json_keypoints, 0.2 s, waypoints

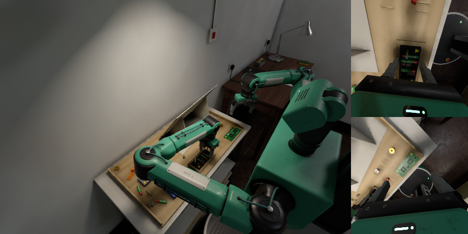R 355 -330 196, 1 0 -100, -69 -73 -1, 110. L 410 -42 67, 1 0 -100, -99 14 -1, 57. Camera 137 567 882, 47 -59 -65, -79 -62 -1
{"right": {"points": [354.1, -330.6, 315.7, 399.5, -282.8, 196.2, 310.5, -377.5, 195.2]}, "left": {"points": [408.8, -42.9, 187.4, 371.5, -37.2, 67.1, 448.1, -47.7, 67.7]}}

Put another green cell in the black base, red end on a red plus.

{"right": {"points": [354.0, -330.2, 315.8, 399.4, -282.5, 196.2, 310.4, -377.2, 195.3]}, "left": {"points": [414.8, -10.6, 206.6, 376.9, 6.2, 86.3, 454.5, -26.8, 86.8]}}
